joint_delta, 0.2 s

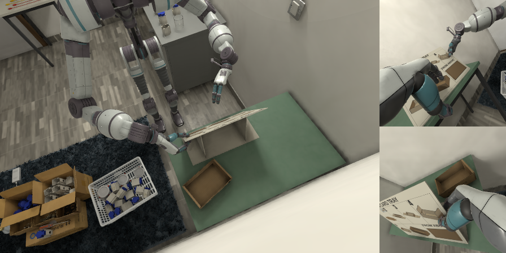R joints 48 28 -40 100 62 -58 73, 678 60 915, -26 87 -43, 87 2 -48, 0, tips 22 48 153, 30 66 154, 5 66 154. L joints -15 38 16 122 92 -36 -57, 475 324 857, 44 -33 -83, -66 51 -55, 82, tips 21 -7 154, 30 -110 154, 6 -109 155. Torso joints 515. Base. Camera 1081 0 1820, -45 9 -89, 36 93 -9

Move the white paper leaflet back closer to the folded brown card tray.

R500502501499504499497500t502516494i499491497m501493497 L500500500500499500500499i500500500m500500500 B500500500
